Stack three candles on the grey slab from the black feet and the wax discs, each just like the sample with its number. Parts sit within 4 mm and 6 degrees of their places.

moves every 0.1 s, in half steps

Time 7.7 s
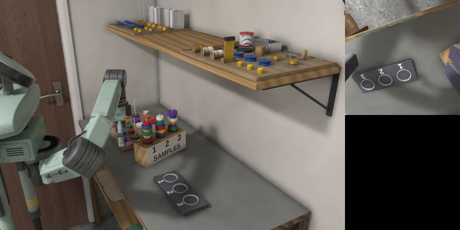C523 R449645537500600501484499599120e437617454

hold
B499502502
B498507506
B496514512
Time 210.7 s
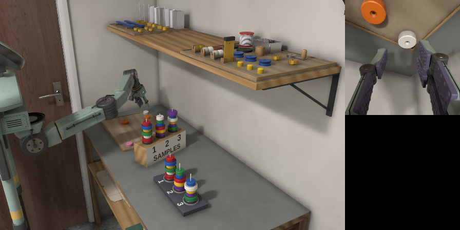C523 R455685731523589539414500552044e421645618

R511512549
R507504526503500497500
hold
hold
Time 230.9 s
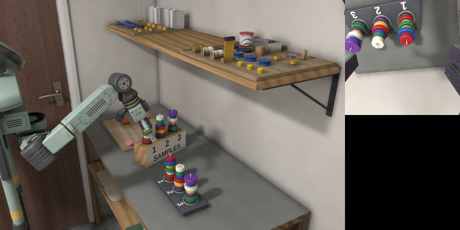C523 R479642538541591512471500596120e388634492

done
